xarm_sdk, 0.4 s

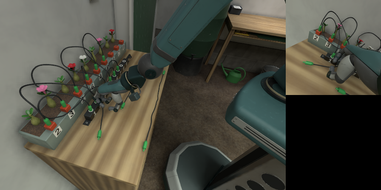R 433 455 907, -5 26 -96, 85 52 10, 6, tips 17 32 107, 18 62 108, 6 43 74. Base. Camera 112 580 1335, 50 -47 -72, -64 -77 6
arm.set_servo_cartesian([433.1, 454.9, 906.7, 174.3, -14.6, 122.8])
arm.set_gripper_position(53)
arm.move_thumb(17.5, 31.7, 106.6)
arm.move_index(17.9, 62.2, 107.9)
arm.move_middle(5.9, 43.2, 73.7)
base.move(0.0, 0.0, 0.0)

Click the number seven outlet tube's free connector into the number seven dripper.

arm.set_servo_cartesian([404.0, 505.3, 874.5, 180.2, -5.9, 135.7])
arm.set_gripper_position(52)
arm.move_thumb(17.7, 31.2, 106.4)
arm.move_index(17.9, 61.8, 107.8)
arm.move_middle(5.7, 43.4, 73.4)
